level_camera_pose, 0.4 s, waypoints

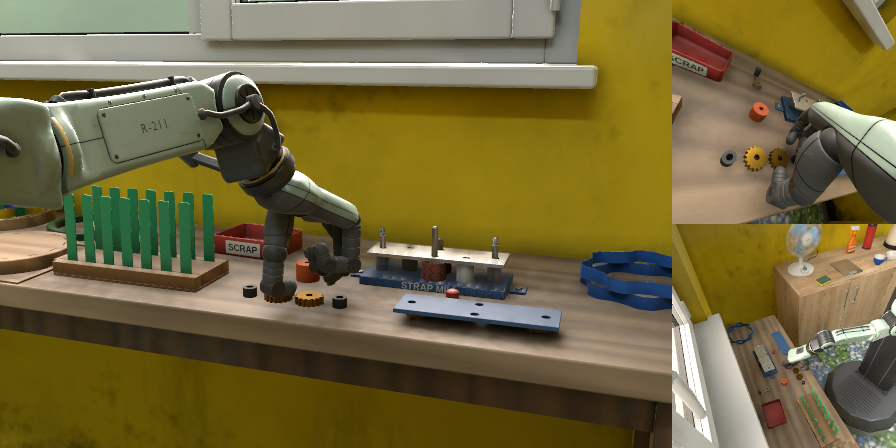R -30 289 862, 2 100 1, 77 -2 64, 27, tips 22 24 129, 22 88 131, 8 52 89, -13 48 80. Camera 304, 0 23 97, 100 0 0
R492572466502600501577498564027t500500500i500500500m500500500r500500500

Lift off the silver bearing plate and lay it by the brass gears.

R492570466502600501577498564028t500499502i500502503m500500503
